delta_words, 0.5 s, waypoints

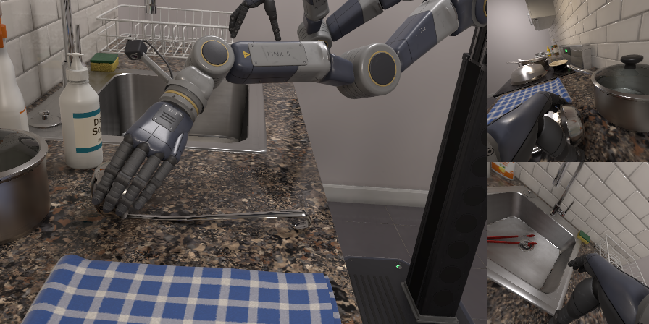R 48 235 1305, 0 100 0, -100 0 1, 96, tips 15 -12 123, 21 106 124, 4 106 125, -13 107 122, -28 104 102. L -158 328 596, -48 86 -18, 3 22 97, 89, tips 15 3 124, 21 -100 125, 4 -102 125, -12 -101 121, -28 -101 104. Camera 1284, 3 42 91, 100 -7 0

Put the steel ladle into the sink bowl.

R right 0 tipaway 0 L close 30t500487500i500508500m500510500r500511500l500507503
